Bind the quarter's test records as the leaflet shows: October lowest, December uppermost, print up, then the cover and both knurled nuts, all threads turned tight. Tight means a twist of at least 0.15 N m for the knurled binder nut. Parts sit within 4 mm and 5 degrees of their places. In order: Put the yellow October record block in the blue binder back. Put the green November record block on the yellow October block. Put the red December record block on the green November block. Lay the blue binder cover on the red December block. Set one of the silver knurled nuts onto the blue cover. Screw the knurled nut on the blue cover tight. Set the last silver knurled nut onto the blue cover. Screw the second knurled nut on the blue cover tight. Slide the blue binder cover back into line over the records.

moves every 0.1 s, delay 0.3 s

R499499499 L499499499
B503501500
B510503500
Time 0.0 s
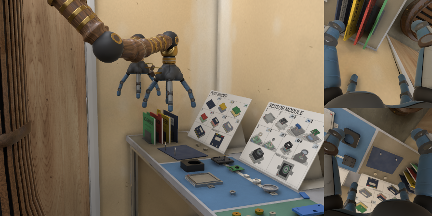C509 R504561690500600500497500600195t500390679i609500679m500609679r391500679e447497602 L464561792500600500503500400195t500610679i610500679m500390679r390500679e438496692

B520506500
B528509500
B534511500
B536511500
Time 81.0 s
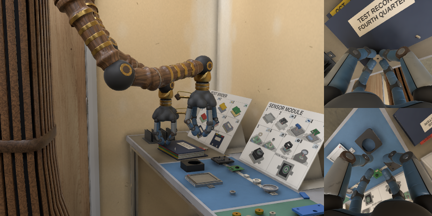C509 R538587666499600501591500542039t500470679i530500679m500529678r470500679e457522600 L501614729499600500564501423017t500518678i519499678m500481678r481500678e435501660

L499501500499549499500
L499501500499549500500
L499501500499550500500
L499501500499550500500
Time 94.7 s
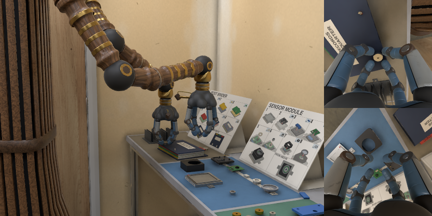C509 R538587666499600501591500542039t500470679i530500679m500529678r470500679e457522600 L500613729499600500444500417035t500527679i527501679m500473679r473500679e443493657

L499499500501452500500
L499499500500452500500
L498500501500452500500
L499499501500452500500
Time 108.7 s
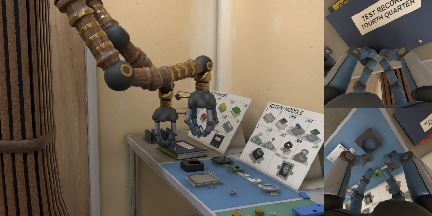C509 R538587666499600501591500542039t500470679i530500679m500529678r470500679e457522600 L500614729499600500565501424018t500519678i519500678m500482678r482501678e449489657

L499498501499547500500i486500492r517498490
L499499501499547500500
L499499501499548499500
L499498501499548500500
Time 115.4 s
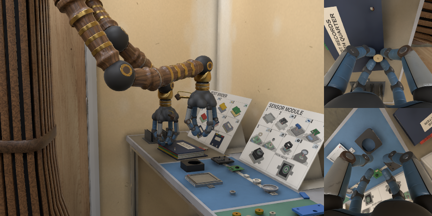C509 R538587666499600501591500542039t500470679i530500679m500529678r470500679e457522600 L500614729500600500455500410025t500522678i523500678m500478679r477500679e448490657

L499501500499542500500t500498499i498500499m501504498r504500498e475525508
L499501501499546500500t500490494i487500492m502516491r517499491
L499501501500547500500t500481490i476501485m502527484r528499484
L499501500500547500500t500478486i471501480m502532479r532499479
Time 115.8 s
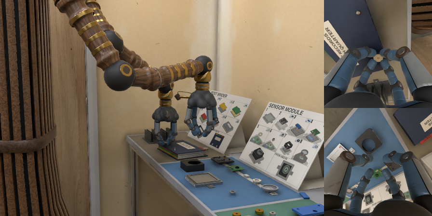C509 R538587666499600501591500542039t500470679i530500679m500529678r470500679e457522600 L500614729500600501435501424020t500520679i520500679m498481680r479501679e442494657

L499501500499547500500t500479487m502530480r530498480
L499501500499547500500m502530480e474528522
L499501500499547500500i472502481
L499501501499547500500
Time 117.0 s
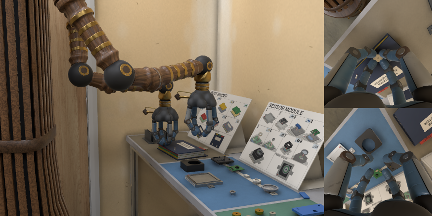C509 R538587666499600501591500542039t500470679i530500679m500529678r470500679e458522600 L500614729500600501469499595016t500519678i518499677m498482678r482501678e406528686

L500500500500535500500e502502505
L499500500500520500500i472505481m505530480r530496480
hold
hold
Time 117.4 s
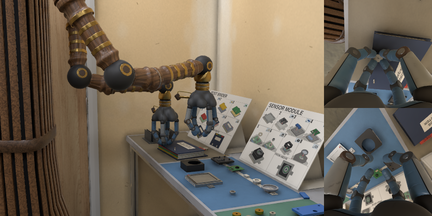C509 R538587666499600501591500542039t500470679i530500679m500529678r470500679e458522600 L500614729500600500521500598017t500519678i518499677m498482678r482501678e404530691

Lt500481489i474504484m504527483r527496483
Lt500491495i488502493m502513493r513498493
Lt500501500i500499500m499500500r500501500
Lt500501500i501500500m500499500r499500500
Lt500501500i501500500m500498500r499500500
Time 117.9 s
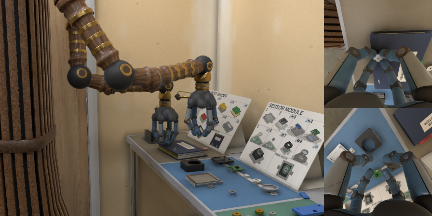C509 R538587666499600501591500542039t500470679i530500679m500529678r470500679e458522600 L500614729500600500538500593017t500519678i518499678m499482678r482501678e404530691

Lt500502499i502500499r498500499
Lt500503499i503500499m500497499r497500499
Lt500503500m500496500r496499500
L499500501t500503500r498499500
Li500500501
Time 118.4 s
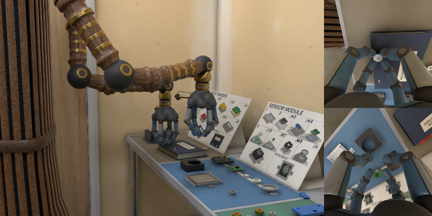C509 R538587666499600501591500542039t500470679i530500679m500529678r470500679e458522600 L500614729500600500538500593021t500521679i521499678m498480678r480502679e404530691

Li499500500
Li499500500
Lt500499501
L499500500t500500501i501500500m501496501r498500501
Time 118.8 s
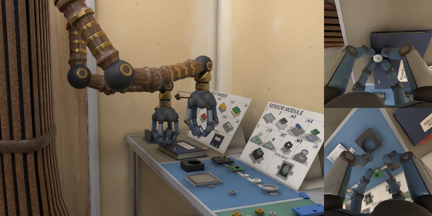C509 R538587666499600501591500542039t500470679i530500679m500529678r470500679e458522600 L500614729500600500538500592027t500524678i523499677m498477678r477501678e404530691

L499498500t500501501i502501501m502495501
L499494500t500502501i503501501m501497501r497499501
R502499499 L502488500500497500500m501499500e507498496
R506499497 L507483500500492500500t500501500
R514499493 L516483501500484500500i501500500e519498500
R522500488 L525486502500476500500
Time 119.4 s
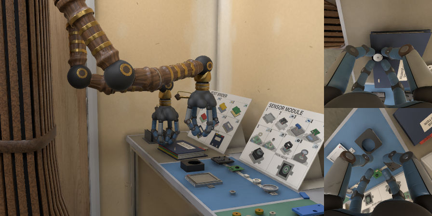C509 R538587666499600501591500542039t500470679i530500679m500529678r470500679e458522600 L500613729500600500538500593033t500526679i525500678m500473679r475500679e404530691

R527499486 L532490503500470500500e536493498
R528499486 L537493502500465499500e537495506
R526499487 L538496502500462499500e537494508
R518499491 L538497502500461499500
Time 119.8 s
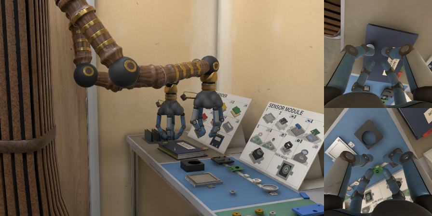C509 R546587662499600501591500542039t500470679i530500679m500529678r470500679e462519599 L509606730500600500510500600033t500526679i526500679m500474679r474500679e411529689

R511498494 L539496502500461499500
R505498497 L542495501500460498500
L544495502501458498500e556466490
L542495502501460499500e552466495
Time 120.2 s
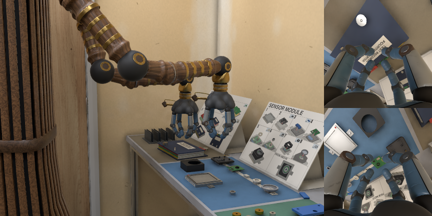C509 R556587658499600501591501542039t500470679i530500679m500529678r470500679e469513599 L526605731499600500454500589033t500526679i526500679m500474679r474500679e429524689

L536495501501465499500e544471502
L526497501501474499500e530480505
L516497500501484498500e519487504
L506498500500492498500
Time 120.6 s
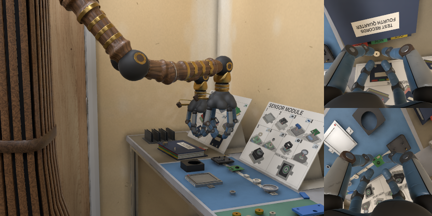C509 R558587657499600501591500542039t500470679i530500679m500529678r470500679e470513599 L545603732499600500412499547033t500526679i526500679m500474679r474500679e452511685

hold
hold
hold
R499499500
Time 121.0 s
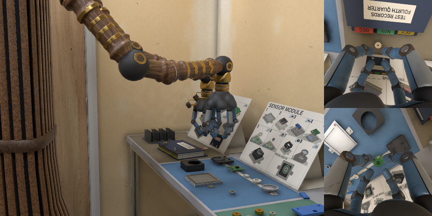C509 R557587657499600501591500542039t500470679i530500679m500529678r470500679e470513599 L552603732500600500404500527033t500526679i526500679m500474679r474500679e461504686

hold
L499500500
L498501500
hold
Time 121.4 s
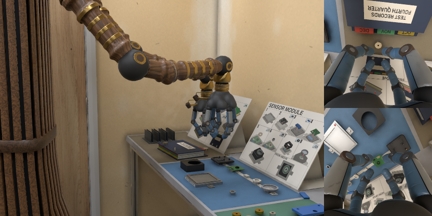C509 R557587657499600501591500542039t500470679i530500679m500529678r470500679e470513599 L552603732501600500404500527033t500526679i526500679m500474679r474500679e461505686

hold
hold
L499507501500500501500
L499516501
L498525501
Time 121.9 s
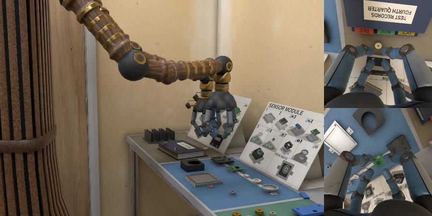C509 R557587657499600501591500542039t500470679i530500679m500529678r470500679e470513599 L551603732501600500404500527033t500526679i526500679m500474679r474500679e460505686

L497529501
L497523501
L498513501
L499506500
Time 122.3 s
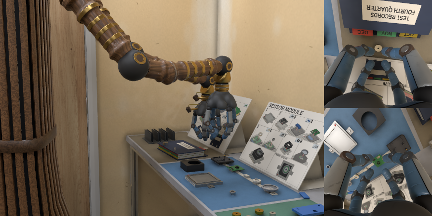C509 R557587657499600501591500542039t500470679i530500679m500529678r470500679e470513599 L551610732499600500404499527033t500526679i526500679m500474679r474500679e461506690

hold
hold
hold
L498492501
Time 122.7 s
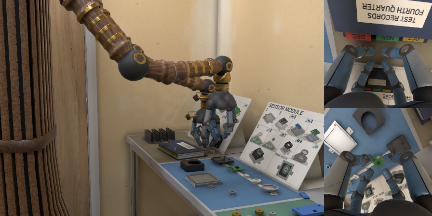C509 R557587657499600501591500542039t500470679i530500679m500529678r470500679e470513599 L551617732499600500404499527033t500526679i526500679m500474679r474500679e462508693

L498484501e504494494
L499474500
L499467500
L499471500
